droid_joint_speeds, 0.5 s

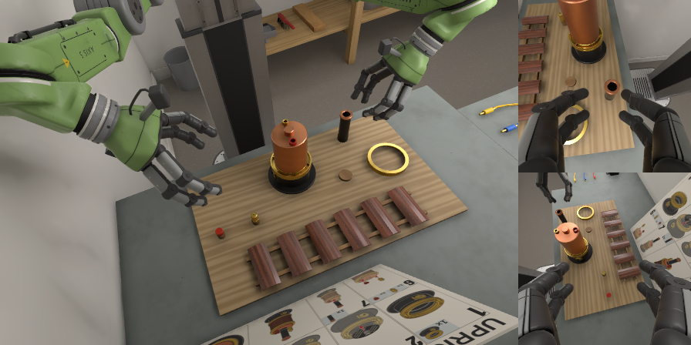R joints 17 2 84 24 93 -138 60, 570 -185 259, 13 60 -79, 98 -21 1, 101, tips 18 -58 147, 18 58 146, -18 58 147, -18 -58 147. L joints 21 -17 85 27 89 -142 33, 460 203 128, -7 -59 -81, -99 14 -1, 46, tips 18 31 147, 18 -31 147, -18 -31 146, -18 31 147. Torso joints 801. Base. Camera 880 -155 620, -58 10 -81, 35 93 -13

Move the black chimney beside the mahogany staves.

[0.00, 0.00, 0.00, 0.00, 0.00, 0.00, 0.00, 0.20, 0.000, 0.000, 0.000, 0.000, 0.000, 0.000, 0.000, 0.000, 0.000, 0.000, 0.000, 0.000, 0.02, -0.04, -0.03, 0.03, -0.02, -0.01, -0.09, 0.63, 0.000, 0.000, 0.000, 0.000, 0.000, 0.000, 0.000, 0.000, 0.000, 0.000, 0.000, 0.000, 0.000, 0.000, 0.000, 0.000]
